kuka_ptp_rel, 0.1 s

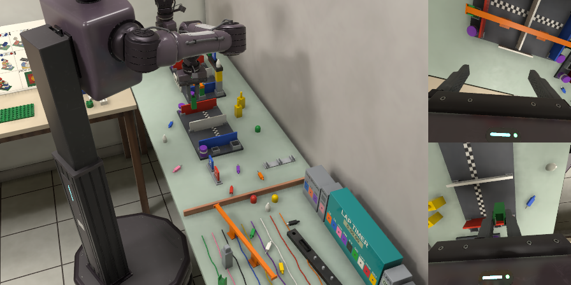R joints 81 11 -105 91 -73 -9 104, 409 6 920, -1 -1 -100, -91 41 0, 20. L joints 100 45 -125 77 -64 13 112, 548 348 973, 0 0 -100, -18 -98 0, 110. Torso joints 844. Base. Camera -514 -1220 1963, 49 59 -64, 75 -66 -3

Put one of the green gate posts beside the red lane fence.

R: PTP_REL {A1 0.20, A2 -4.14, A3 -0.81, A4 -5.75, A5 0.75, A6 1.71, A7 -1.73}
R: GRIP(9.4)
L: PTP_REL {A1 0.02, A2 0.02, A3 0.01, A4 0.05, A5 -0.01, A6 -0.02, A7 0.02}
